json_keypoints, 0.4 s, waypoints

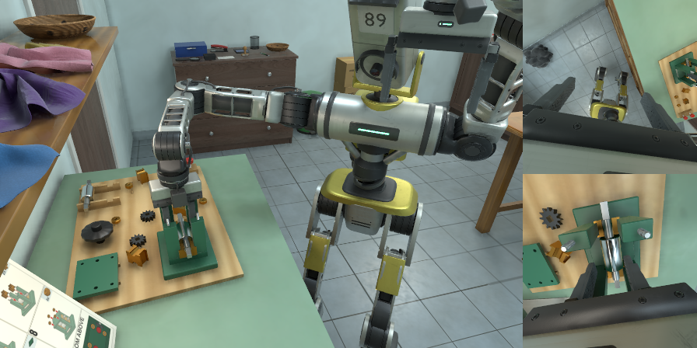R 414 -381 934, 0 -1 -100, -73 69 0, 46. L 392 95 1305, 0 0 -100, 0 -100 0, 110. Base. Camera 969 80 1486, -78 -35 -51, -40 91 0
{"right": {"points": [414.3, -379.8, 1053.6, 438.1, -403.1, 933.7, 390.5, -357.9, 933.5]}, "left": {"points": [391.8, 94.7, 1425.0, 391.9, 29.6, 1305.0, 391.9, 159.6, 1304.9]}, "base": [0.0, 0.0, 0.000]}

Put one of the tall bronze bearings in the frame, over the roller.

{"right": {"points": [466.9, -449.9, 1064.7, 496.8, -457.6, 944.6, 435.9, -442.9, 944.9]}, "left": {"points": [392.0, 94.5, 1425.0, 392.1, 29.5, 1305.0, 392.1, 159.5, 1305.0]}}
